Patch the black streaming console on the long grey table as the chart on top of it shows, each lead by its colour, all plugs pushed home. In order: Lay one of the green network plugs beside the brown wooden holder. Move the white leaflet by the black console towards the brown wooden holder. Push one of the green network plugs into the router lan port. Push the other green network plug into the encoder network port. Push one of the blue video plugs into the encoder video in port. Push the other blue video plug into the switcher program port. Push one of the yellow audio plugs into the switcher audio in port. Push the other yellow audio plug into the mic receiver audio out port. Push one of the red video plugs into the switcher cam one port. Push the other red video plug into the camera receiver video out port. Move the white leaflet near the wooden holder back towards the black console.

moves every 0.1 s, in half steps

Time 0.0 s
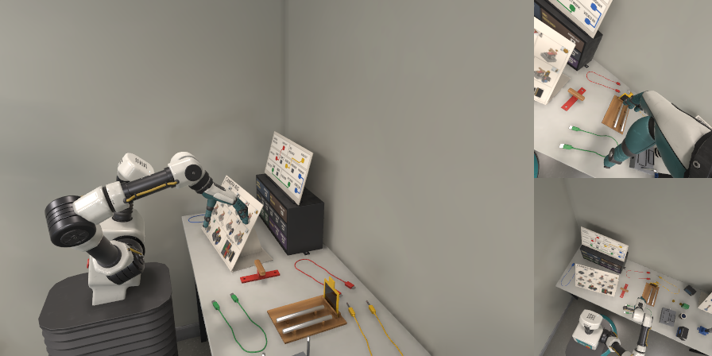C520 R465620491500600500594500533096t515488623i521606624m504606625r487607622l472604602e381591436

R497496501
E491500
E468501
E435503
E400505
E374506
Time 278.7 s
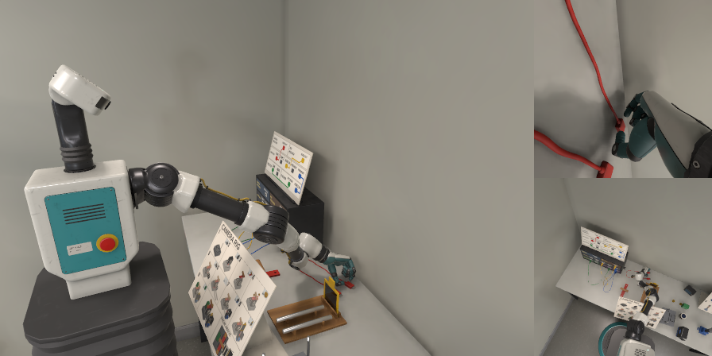C520 R572704524542573446580499560018t517524606i517570607m506544575r490540566l479539559e499617479

R496508500t500499500i500501500
hold
R496496498
hold
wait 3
R497494501
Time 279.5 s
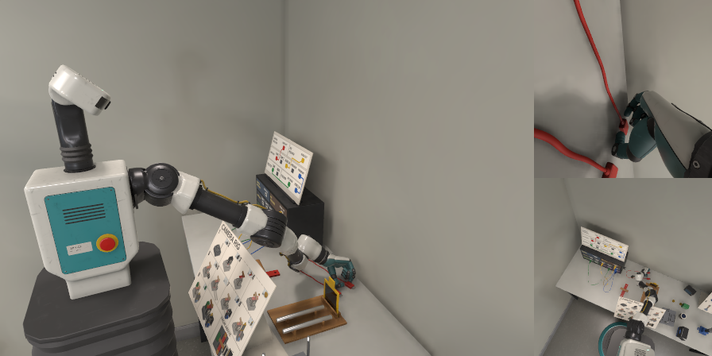C520 R572706524542573447579499561018t517524606i517570608m506544575r490540567l478539560e497620479

hold
R497494501
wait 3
Rt500505500i500495500
hold
Rt501504500i501495500
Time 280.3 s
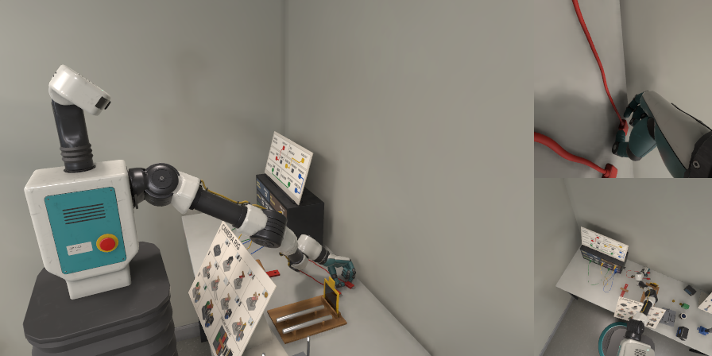C520 R572705524542573447579499561013t517527606i517567608m506544575r490540567l478539560e497621479

Ri501495500
Rt501501500i501495500
Rt500502500i500495500
Rt500499500i500499500r500500499
Rt500503498i500496498m500500498r500500498l500500499
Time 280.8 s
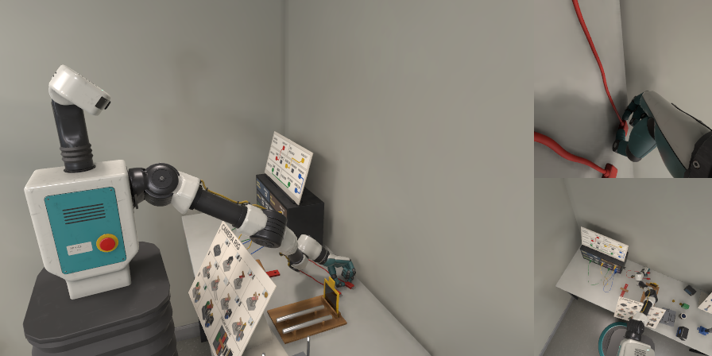C520 R572705524542573447579499561010t518528607i518562608m506544575r490540566l478539560e497621479

Rt501508496i502492495m500500497r500500497l501500497
Rt501511495i502490494m500500497r500500497
Rm500500497r500500497l501501497
Rt500512495i502488494m500500497r500500497
Rt500511495m500500497r500500497l500500498
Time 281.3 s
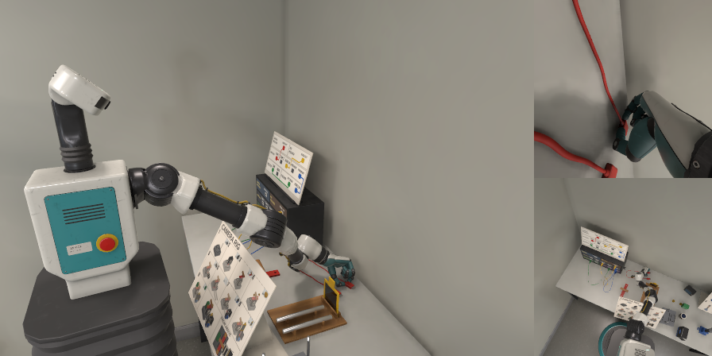C520 R572705524542573447579499561007t518530606i518562608m506544569r490540561l479540556e497621479

Ri502487494m500500497r500500497l500500498
hold
R496492500t501516492i503483490m500500497r500501497l500501498
R498488499t502517491i504482489m500500497l500501498
R500482500500502500500t501519490i503480488m500500497l500501498
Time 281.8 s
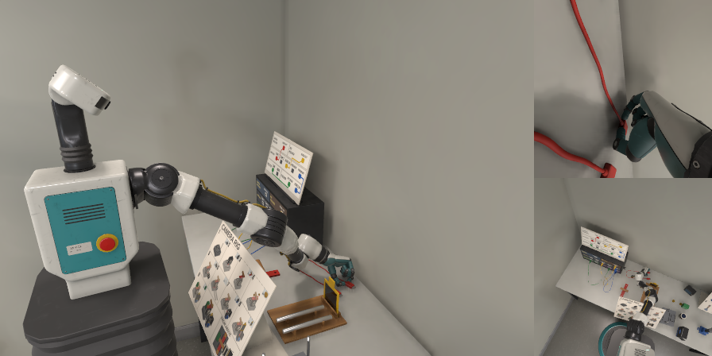C520 R573705524542573447579499561007t518530607i519562608m506544565r490541557l478541552e498620479

R503478499t502519490m500501498r500501499l500501498
R503472499496500498500
R500470500493498496500m500501499r499501499
R497468501489496494500r499501499
R496468500488494493500
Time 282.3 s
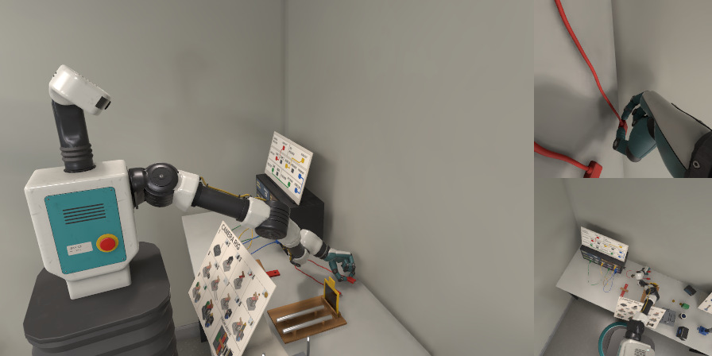C520 R574699524545569443579499562008t518530607i519561609m506545563r490542556l478542551e500614480

R496466498484492491500
R494464499478490490500
R491462500474486488500
R488458500472484485500
R487454500468482483500
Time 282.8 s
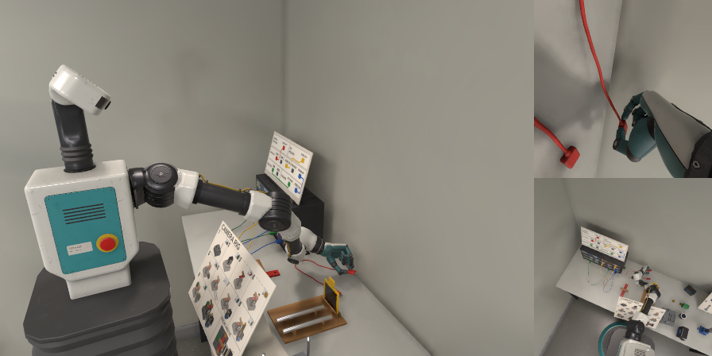C520 R573690524558551437571505570008t518530607i519561609m506545563r490542556l478542551e502608482

R483452502465480481500
R481446506462478477500
R478444511460476473500
R477440517459474471500
R473436524458474468500
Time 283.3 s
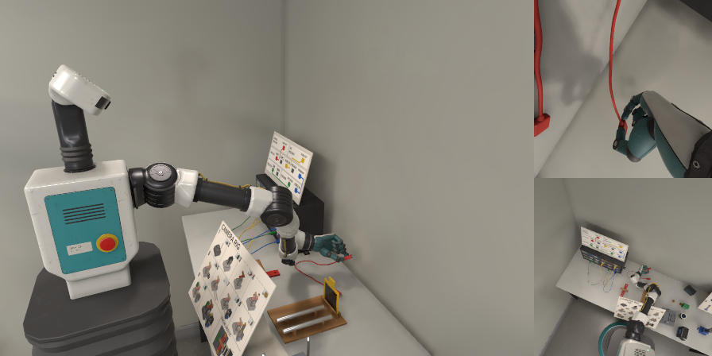C520 R570676527579514440558517580008t518530607i519561609m506545563r490542556l478542551e503604483

R468430533460474465500
R463428539463476464500
R459424541464478462500
R455422544467482459500
R450420546468484458500
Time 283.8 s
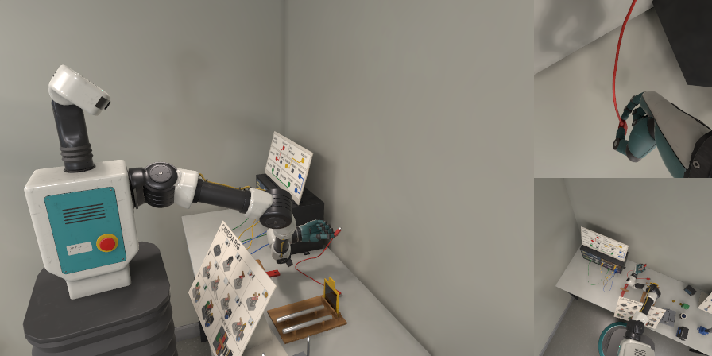C520 R560657538586470459549525584008t518530607i519561609m506545563r490542556l478542551e503606482

R444418545471488457500
R439414544474492456500
R438414543478496456500
R438414543480502457500
R439414542484508459500
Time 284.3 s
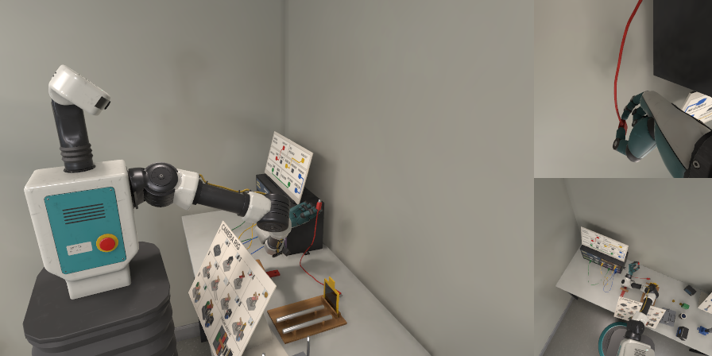C520 R545635550569434472555523580008t518530607i519561609m506545563r490542556l478542551e501610484

R441414541488514464500
R446414541491518470500
R451412539495522477500
R458410536499526481500
R464408533502530488500
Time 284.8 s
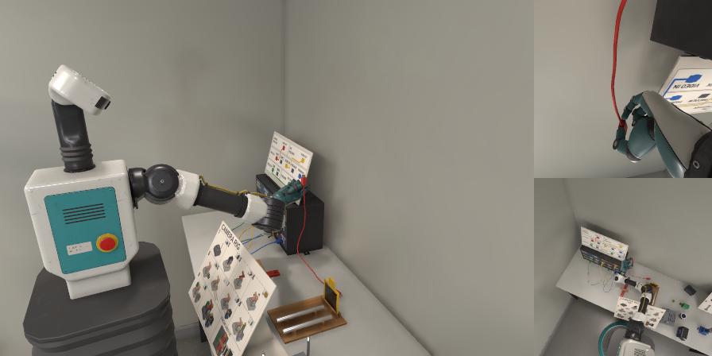C520 R532613560547419464573513567008t518530607i519561609m506545563r490542556l478542551e497615491

R470408529503532495500
R478406524504534502500
R487406520506534510500
R497404514508534518500
R507404508509532525500
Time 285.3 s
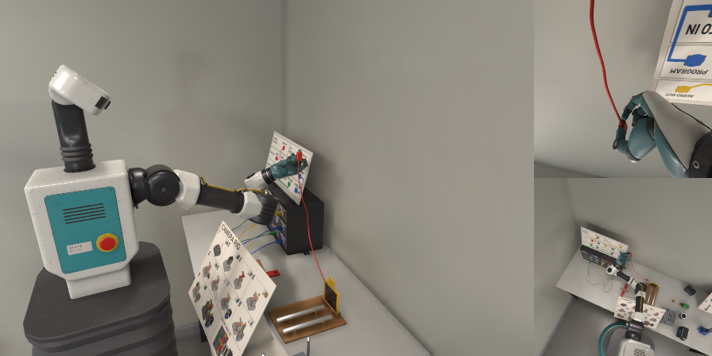C520 R529590565540425447589517543008t518530607i519561609m506545563r490542556l478542551e492615504

R517404502510528533500
R528408495510524540500
R534414489512520545500
R537424482514514549500
R539434478514508549500
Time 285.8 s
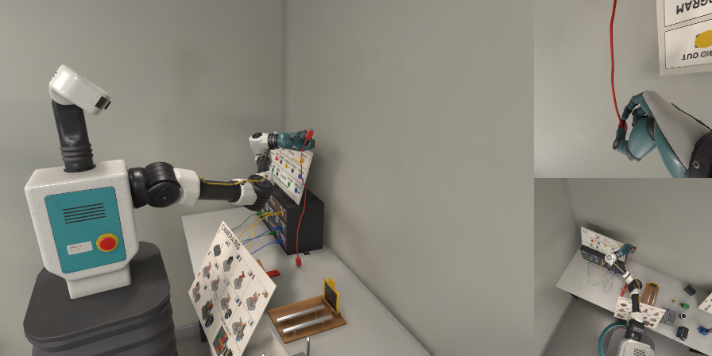C520 R538570562553450432583547530008t518530607i519561609m506545563r490542556l478542551e487607517

R541440475516504550500
R541452475518498551500
R541460475518492551500t503519490i503481487r500501500
R538468475518488551500
R537474479521484550500
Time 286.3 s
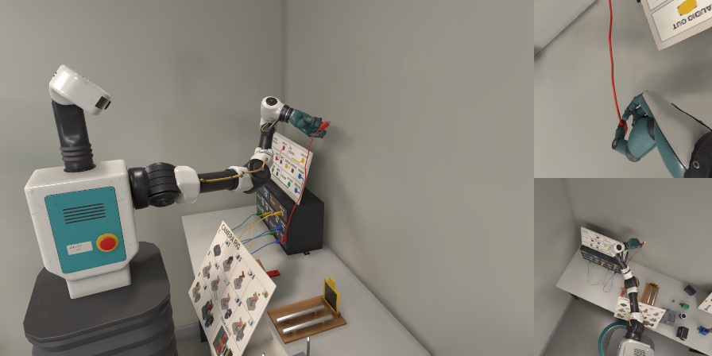C520 R550561556570489430553574542008t520530607i518561608m506545563r490543556l478542551e484596525

R533482486524478547500
R530486491525474546500
R528488495529470543500
R522490501531468540500
R515488506534466537500
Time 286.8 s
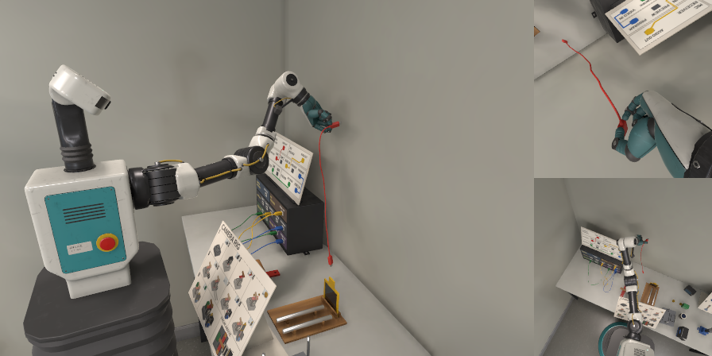C520 R558561557581534452510573568008t520530607i518561608m506545563r490543556l478542551e483583528

R510486510536464534500
R508482514538464530500
R506478515538462527500
R500470516539460524500
R496462516542462519500
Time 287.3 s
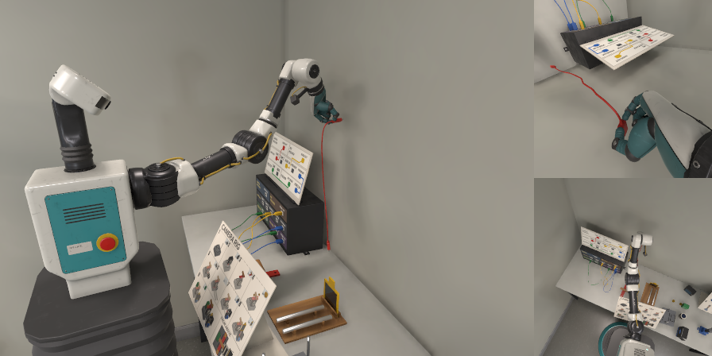C520 R560557563577564496468543584008t520530607i518561608m506545563r490543556l478542551e482570528

R490454518545464513500
R485446515545464509500
R485452510537472504500
R489474503520486502500
R495492502
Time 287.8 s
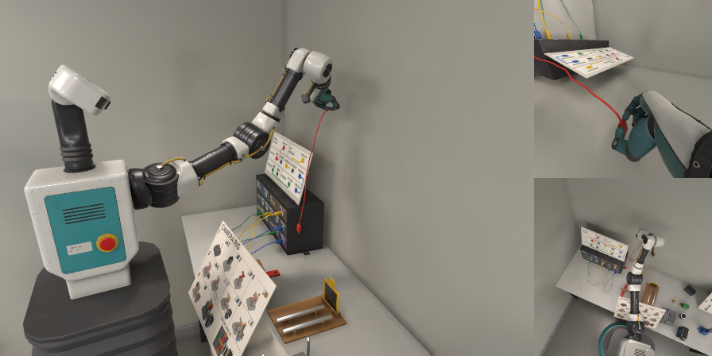C520 R558547567570564531447517583008t520530607i518561608m506545563r490543556l478542551e484564524

Rt500519490
hold
hold
hold
hold
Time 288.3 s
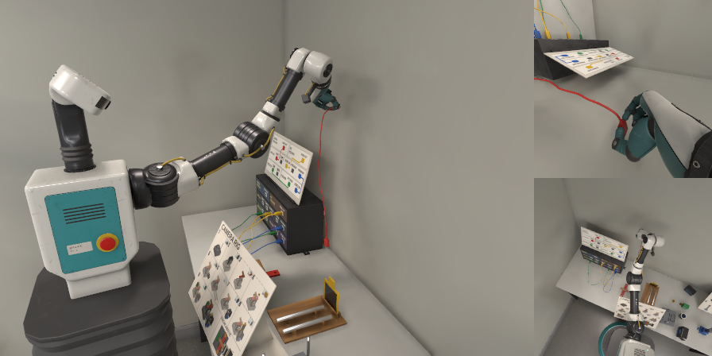C520 R558547567570564531448517583008t520530607i518561608m506545563r490543556l478542551e484564525

hold
hold
R483472502517488498500
R472444505533474498500
R463424500544468494500
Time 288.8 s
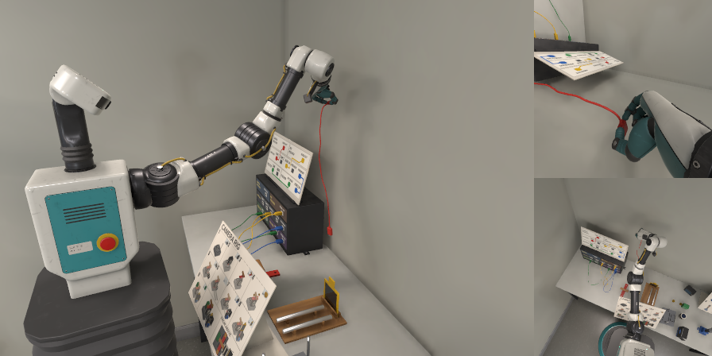C520 R555540569566557548438506579008t520530607i518561608m506545563r490543556l478542551e485564523

R459416500543470492500
R452414496541472488500
R442410498539470487500
R432416499534470484500t499519490i504481487
R419420506531470481500
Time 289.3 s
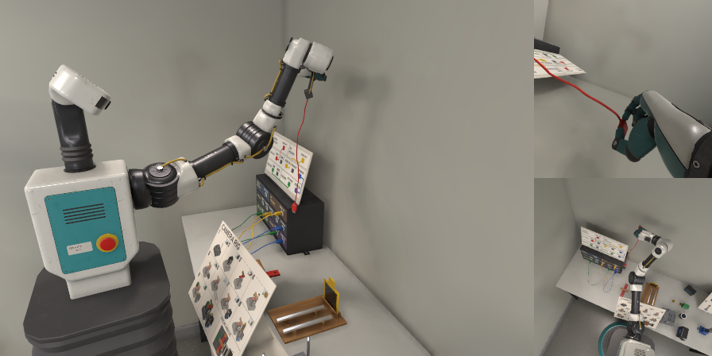C520 R541518569555529579420490559008t519530607i518561609m506545563r490543556l478542551e486563522

R405428512528468479500
R395436518523464478500
R386444522519460478500
R378452527516460479500
R373462529513458480500
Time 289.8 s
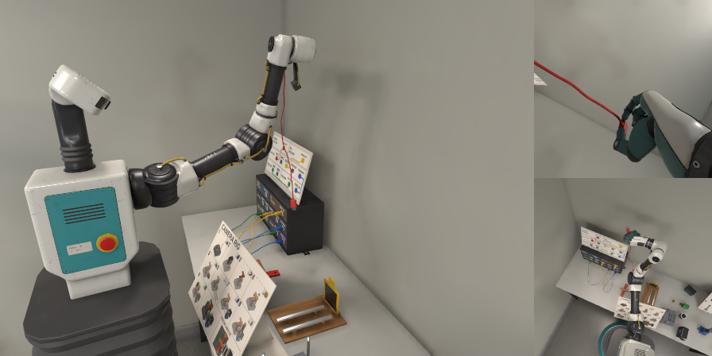C520 R513502575530505595405498530008t517530607i519561609m506545563r490543556l478542551e486566523

R370472529512454482500
R370480529511450483500
R371486528510450485500
R369492527508448489500
R368496524507444492500
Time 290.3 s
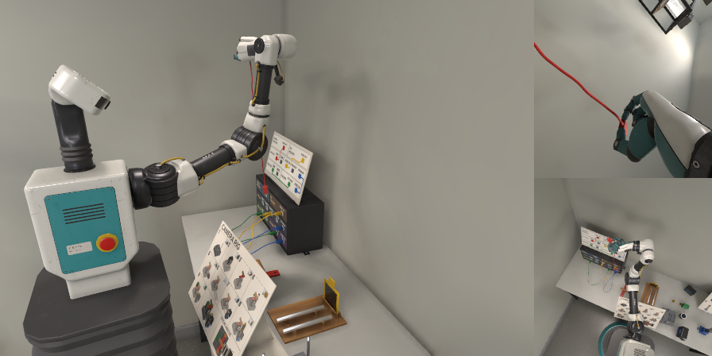C520 R479498582487495599401510488008t517530607i519561609m506545563r490543556l478542551e482567527

R370500520506442497500
R373502515507442499500
R378504506505442503500
R383504498503440506500
R392502489501440510500
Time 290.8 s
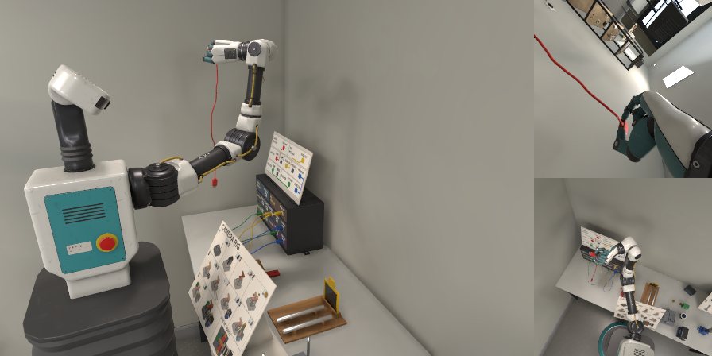C520 R446499582440489580420510441008t517530607i519561609m506545563r490543556l478542551e476570533

R402502483501442510500
R416500479500446512500
R428500474501450514500
R442498473499456515500
R453496474497460514500
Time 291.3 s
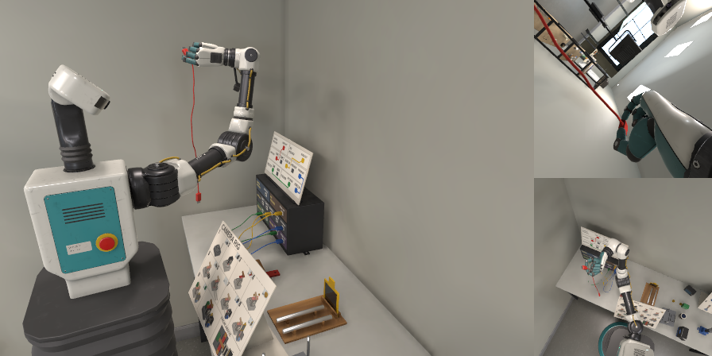C520 R427499576414480547451503413008t517530607i519561609m506545563r490543556l478542551e469573538

R461494476497464514500
R467494477497468514500
R475494479498474512500
R483494481499478511500
R488494484498482508500
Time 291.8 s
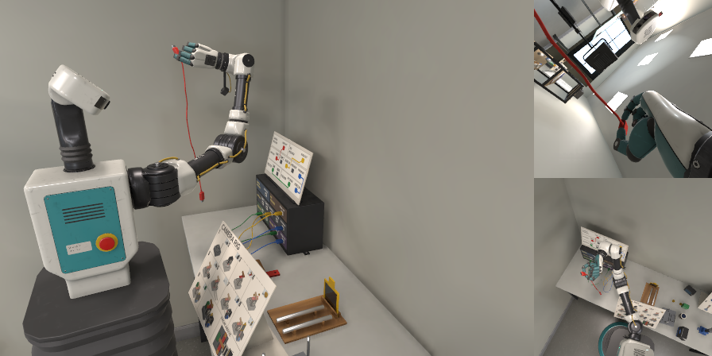C520 R420498570408471526474496403008t517530607i519561609m506545563r490543556l478542551e465575541

R489496487499486506500
R491496491500490504500
R495496493500492504500t503519490
R497496494499496502500
hold
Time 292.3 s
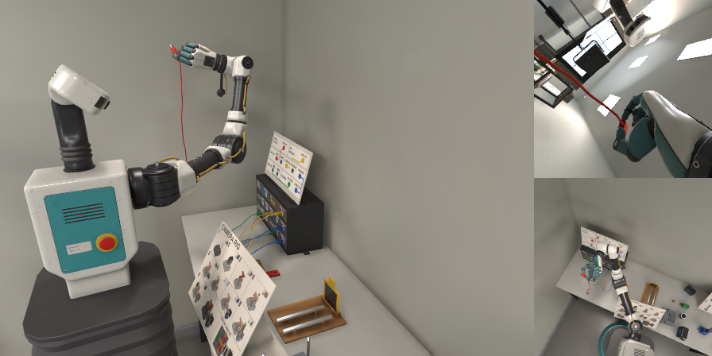C520 R419498569407468519481495402008t518530607i519561609m506545563r490543556l478542551e464576542

hold
hold
hold
hold
R498498495
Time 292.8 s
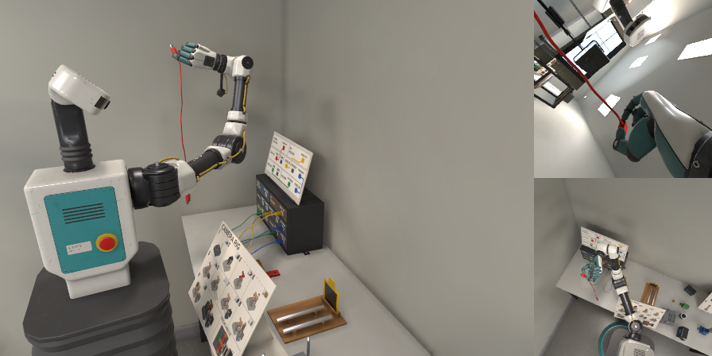C520 R419498569407468519481495402008t518530607i519561609m506545563r490543556l478542551e464576542

R499500493
hold
hold
hold
hold
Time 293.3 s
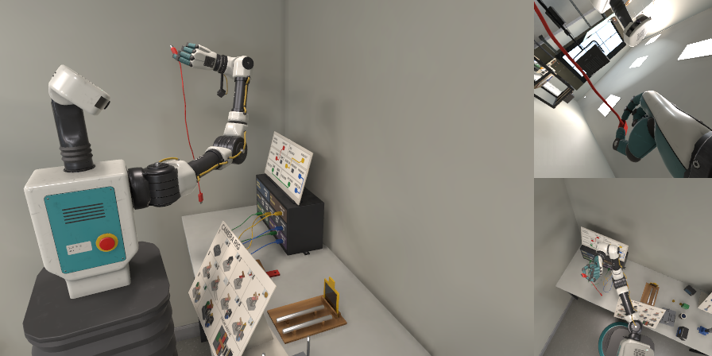C520 R419498568407468520481495402008t518530607i519561609m506545563r490543556l478542551e465577542

hold
hold
B500500499
B503503495
B508507488
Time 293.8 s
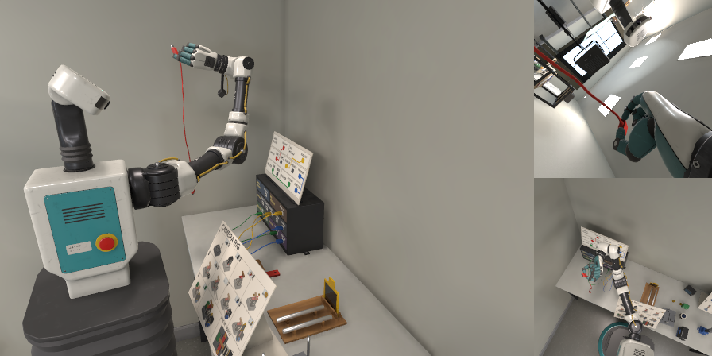C520 R420498568407468520480495402008t518530607i519561609m506545563r490543556l478542551e465577541

B513512479
B517516471
B522521464
B527525456
B532528449
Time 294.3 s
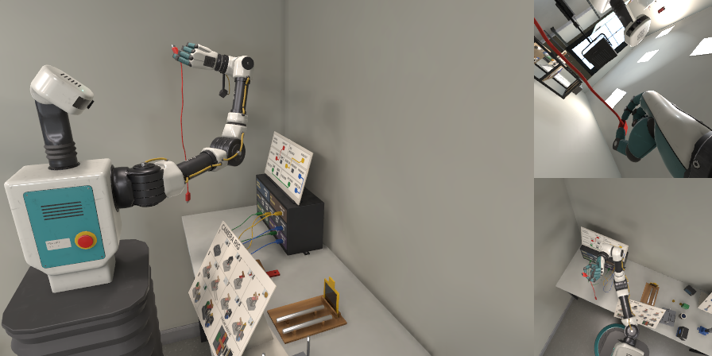C520 R421498568411468532468495405008t518530607i519561609m506545563r490543556l478542551e462577538

B536531442
B540534436
B544537431
B547540426
B549542422
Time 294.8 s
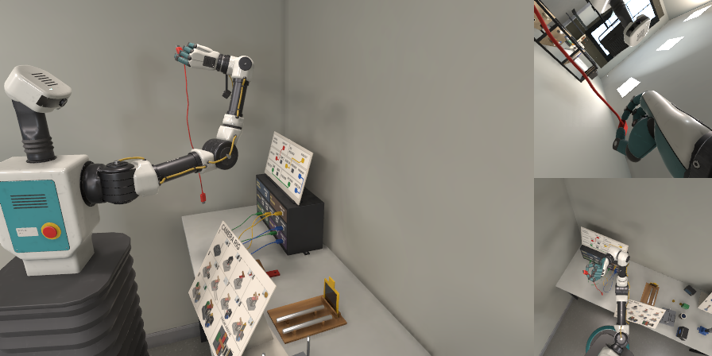C520 R424498570421468552446495416008t518530607i519561609m506545563r490543556l478542551e457577530

B552544418
B554545416
B555546413
B555546413
B556546412
